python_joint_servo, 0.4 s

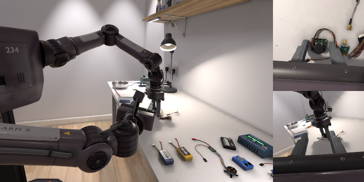R joints 79 7 -105 64 20 46 -85, 517 244 912, -23 97 4, 97 23 -11, 46. L joints -39 118 11 85 -58 18 152, 460 552 763, 5 8 -99, 74 -67 -2, 46. Torso joints 563. Camera 728 -224 1114, -44 85 -29, 88 47 4
right.servo_j([1.380, 0.121, -1.836, 1.111, 0.353, 0.795, -1.486])
right.gripper.move(0.046)
left.servo_j([-0.684, 2.061, 0.193, 1.479, -1.013, 0.322, 2.656])
left.gripper.move(0.046)
torso.move(0.563)

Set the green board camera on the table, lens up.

left.servo_j([-0.666, 2.063, 0.189, 1.481, -1.027, 0.326, 2.652])
